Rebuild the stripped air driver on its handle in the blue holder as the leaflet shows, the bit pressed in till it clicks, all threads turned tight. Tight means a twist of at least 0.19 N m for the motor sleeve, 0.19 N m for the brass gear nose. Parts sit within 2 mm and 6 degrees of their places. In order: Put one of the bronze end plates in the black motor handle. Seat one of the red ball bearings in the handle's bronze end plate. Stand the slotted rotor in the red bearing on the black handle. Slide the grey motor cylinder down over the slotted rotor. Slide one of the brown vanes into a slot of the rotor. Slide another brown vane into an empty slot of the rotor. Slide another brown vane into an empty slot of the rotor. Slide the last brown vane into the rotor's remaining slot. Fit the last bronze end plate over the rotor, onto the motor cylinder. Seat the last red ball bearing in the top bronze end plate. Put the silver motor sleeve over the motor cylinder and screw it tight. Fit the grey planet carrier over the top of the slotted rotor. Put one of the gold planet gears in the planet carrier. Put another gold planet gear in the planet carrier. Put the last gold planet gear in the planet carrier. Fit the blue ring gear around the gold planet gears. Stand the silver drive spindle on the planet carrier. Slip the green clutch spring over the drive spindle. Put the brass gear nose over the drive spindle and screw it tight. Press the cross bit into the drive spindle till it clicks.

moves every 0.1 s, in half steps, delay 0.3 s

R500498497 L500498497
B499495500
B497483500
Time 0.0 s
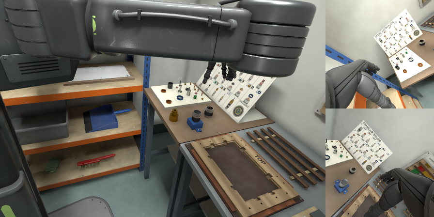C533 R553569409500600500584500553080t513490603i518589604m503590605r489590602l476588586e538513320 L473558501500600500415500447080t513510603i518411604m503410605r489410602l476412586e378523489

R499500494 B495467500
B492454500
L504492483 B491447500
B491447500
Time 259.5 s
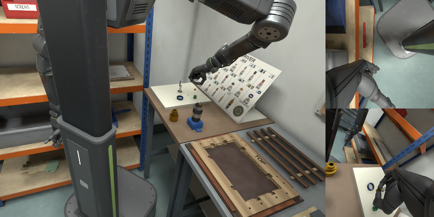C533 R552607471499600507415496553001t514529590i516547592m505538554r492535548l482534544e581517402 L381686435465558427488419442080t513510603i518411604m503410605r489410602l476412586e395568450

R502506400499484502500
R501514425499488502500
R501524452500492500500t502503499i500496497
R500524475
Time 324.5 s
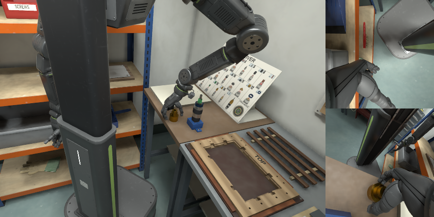C533 R527636445529596502404529495060t512503605i520576605m506576606r492534556l482533550e576532419 L381686435465558427488419442080t513510603i518411604m503410605r489410602l476412586e395568450

Rt500504500i500496500m500495500
hold
Ri500495500m500495500
R500500500t500503500i500495500m500495500
Rt500504500i500495500m500495500
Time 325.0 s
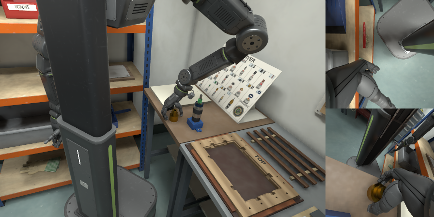C533 R527637445529596502404529495056t512504605i520574605m506573605r492534556l482533550e576533420 L381686435465558427488419442080t513510603i518411604m503410605r489410602l476412586e395568450

Ri500495500m500495500
Rt500504500i500495500m500495500
Rt500504500i500495500m500500499
Rt500499500i500495500
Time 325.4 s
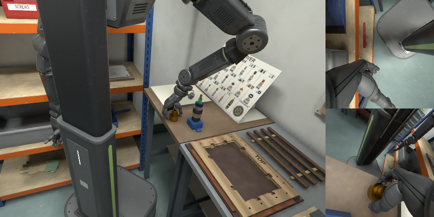C533 R527637445529596502404529495045t512509605i520567605m506566606r492534556l482533550e576533420 L381686435465558427488419442080t513510603i518411604m503410605r489410602l476412586e395568450

Rt500503499i500498499m500497499
Rt501510499i500496499m500493499r500500498l500500498
Rt501518497i499493498m499491498l501500498
Rr500500497
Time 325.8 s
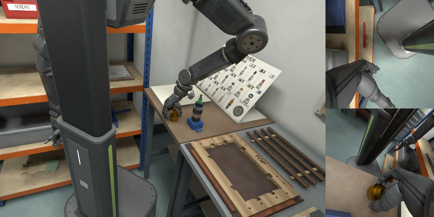C533 R527637445529596502404529495042t512510605i520563606m506565605r492534556l482533550e576533420 L381686435465558427488419442080t513510603i518411604m503410605r489410602l476412586e395568450

R500498500t501512498i499494499m500493499l501501498
R500490500r500500498l501500498
R500478500r500500498l500500498
R500458500500496500500t500511499r500500498l500500498
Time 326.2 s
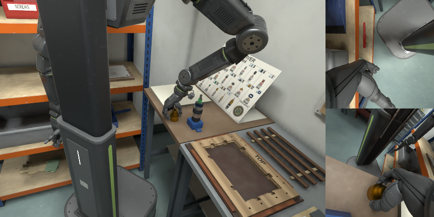C533 R527637445529596502404529495038t513512604i520563605m505563605r492534554l482533549e576533420 L381686435465558427488419442080t513510603i518411604m503410605r489410602l476412586e395568450

R501440498500490500500
R506420495500484500500t500512499r500500498l500500498
R513404493500480500500t501514498i500493499m500492498r500500498e528436477
R522388490500474500500t501516497i499492499m499491497r500500498l500501498e528426457
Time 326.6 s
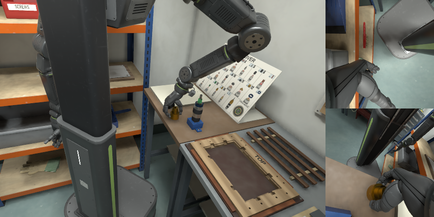C533 R527632445529596502404529494038t513512604i520563605m506563605r492534551l482533546e577531419 L381686435465558427488419442080t513510603i518411604m503410605r489410602l476412586e395568450

R530380486502468501500t501517497r500501498e520428437
R539378483502460501500e515424425
R548382482502456501500l500501499
R555392480500454500500
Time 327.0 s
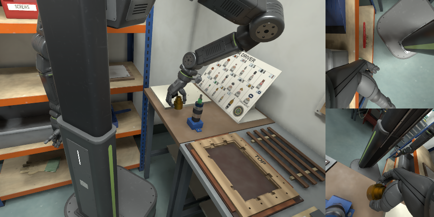C533 R529619444529596505406529485037t513512604i520562605m506563605r492534549l482533544e581521414 L381686435465558427488419442080t513510603i518411604m503410605r489410602l476412586e395568450

R557404478500454500500r499501499
R565422474500454500500
R567444473500454500500
R562486478500452500500
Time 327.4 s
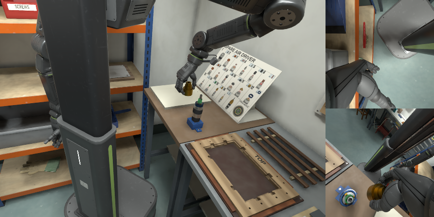C533 R538597441525596515413529460037t513513604i519563605m505563605r492535548l482535543e583508400 L381686435465558427488419442080t513510603i518411604m503410605r489410602l476412586e395568449

R550528482500454500500
R530560491500466500500
R516570497500480500500
R504564499
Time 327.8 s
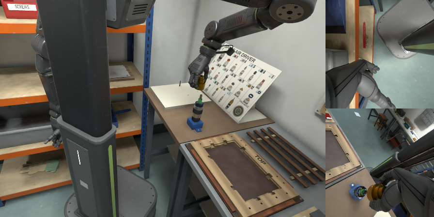C533 R547588438521596521425529441037t513513604i519563605m505563605r491535547l482535543e580502388 L381686435465558427488419442080t513510603i518411604m503410605r489410602l476412586e395568449

R500550500
R496530499
hold
hold
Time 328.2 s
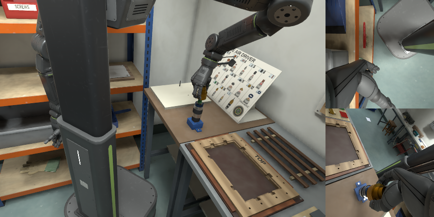C533 R552600437516596524435529430037t513513604i519563605m505563605r491535547l482535543e582505393 L381686435465558427488419442080t513510603i518411604m503410605r489410602l476412586e395568449

Rt500516498m501490497r500501500
hold
hold
R498502499497500501500
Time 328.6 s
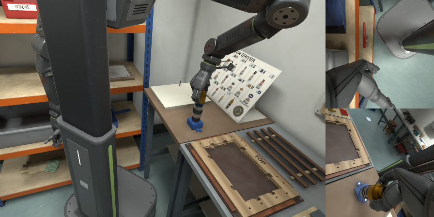C533 R551603436517596524435529430037t513513604i519563605m505563605r491535547l482535543e582507395 L381686435465558427488419442080t513510603i518411604m503410605r489410602l476412586e395568449

R498504499494500505500
R498506499494500506500
R498506499494500506500
R497508501
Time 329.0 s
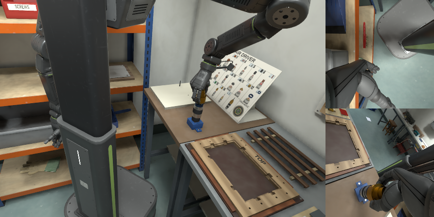C533 R551604436516596523435528430037t512512605i520562605m506562605r491536547l482535543e582507395 L381686435465558427488419442080t513510603i518411604m503410605r489410602l476412586e395568449

R498508499
R498508499
R498506499
R498506499
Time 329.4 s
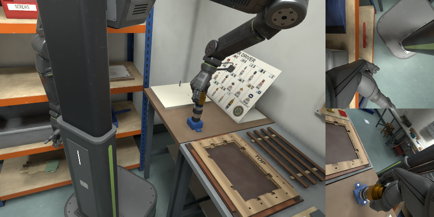C533 R551605436513597520434524429037t512512605i520562605m506562605r491536547l482535543e583508397 L381686435465558427488419442080t513510603i518411604m503410605r489410602l476412586e395568449

R498506499
hold
hold
hold
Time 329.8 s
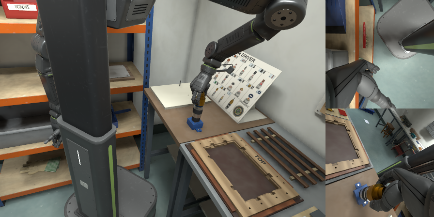C533 R551606436513597520434524429037t512512605i520562605m506562605r491536547l482535543e583508398 L381686435465558427488419442080t513510603i518411604m503410605r489410602l476412586e395568449

R497498501
hold
Rt502516497m499490497
R497498503
hold
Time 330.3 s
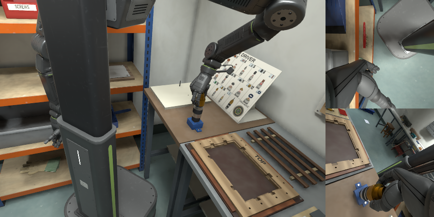C533 R551607436513597520434524429037t512512605i520562605m506562605r491536547l482535543e583509398 L381686435465558427488419442080t513510603i518411604m503410605r489410602l476412586e395568449

hold
hold
hold
R498502499
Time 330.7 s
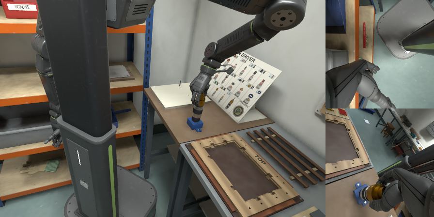C533 R551607436513597520434524429037t513513605i520562605m505562605r491536547l482535543e583509399 L381686435465558427488419442080t513510603i518411604m503410605r489410602l476412586e395568449

R498506499
R498508499
R498508499
R498508499
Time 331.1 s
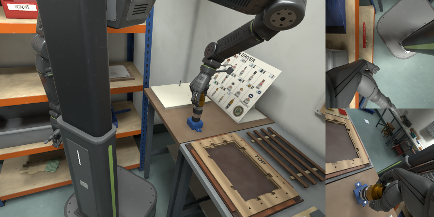C533 R551607436513597520434524429037t513513605i519562605m505562605r491536547l482535543e583509399 L381686435465558427488419442080t513510603i518411604m503410605r489410602l476412586e395568449

R498506499
R498504499
hold
hold
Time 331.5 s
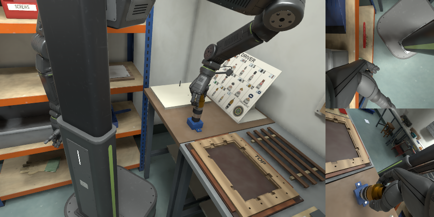C533 R551609436513597520434524429037t513513604i519562605m505562605r491536547l482535543e583509400 L381686435465558427488419442080t513510603i518411604m503410605r489410602l476412586e395568449

hold
R497500503500544500500
R494500505502588501500t500516497m500490496
R494500505502622501500
R496500505502632501500
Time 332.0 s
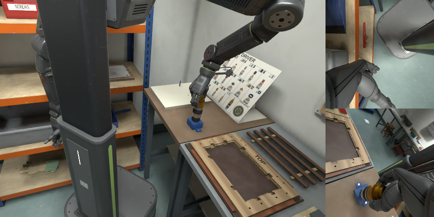C533 R551609436513597520434524429037t513512604i519562605m505562605r491536547l482535543e583510400 L381686435465558427488419442080t513510603i518411604m503410605r489410602l476412586e395568449

R496498507502634501500
R498498508502636501500
R499500508502634501500
R499500508502632501500
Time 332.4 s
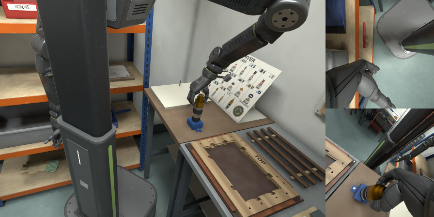C533 R551610437523597508404524487037t512512604i520562605m506562605r491536547l482535543e582508393 L381686435465558427488419442080t513510603i518411604m503410605r489410602l476412586e395568449

R500500506502626501500
R500498506502620501500
R503498505502618501500
R505500506503620499500t503517498
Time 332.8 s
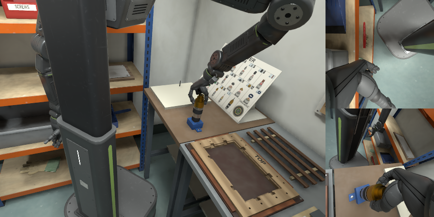C533 R551610437523597489423525559037t511512604i520562605m506562604r491536547l482535543e579506386 L381686435465558427488419442080t513510603i518411604m503410605r489410602l476412586e395568449

R505500504503626499500
R505500504503632497500
R506500502503636499500
R506500502501636498500
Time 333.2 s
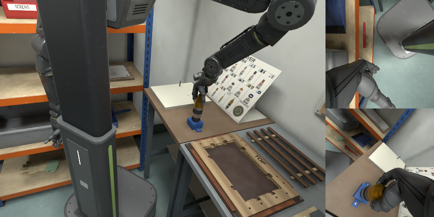C533 R551610437510597477479525594037t511512604i520562605m506562604r491536547l482535543e578506383 L381686435465558427488419442080t513510603i518411604m503410605r489410602l476412586e395568449

R506500500501636498500
R505500497499636497500
R504500495499636497500
R502500494499636497500e504540541
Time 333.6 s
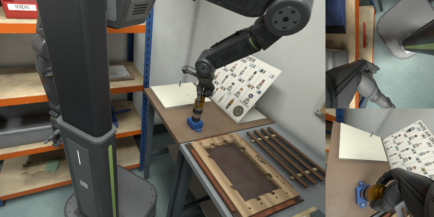C533 R551610438493597476544524587037t511513605i520562605m506562604r491536547l482535543e578509385 L381686435465558427488419442080t513510603i518411604m503410605r489410602l476412586e395568449

R500500494499628497500t504517497
R497500495496614499500e512518556
R497500495496600499500e519500567
R499498497496580499500e519490567
